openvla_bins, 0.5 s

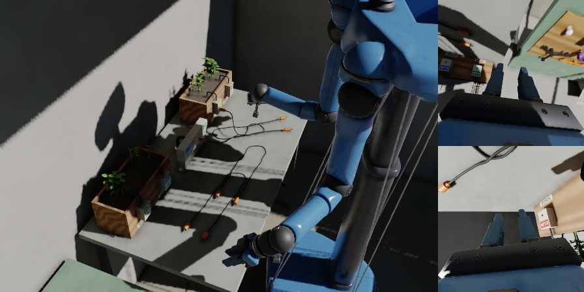R 180 -220 2114, -4 10 99, -100 3 -4, 30. L 32 366 1374, -69 41 60, -26 64 -73, 30. Base. Camera 1350, 1 -75 -66

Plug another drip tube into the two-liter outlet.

162 126 130 126 183 177 81 128 128 128 128 128 128 81 128 128 128
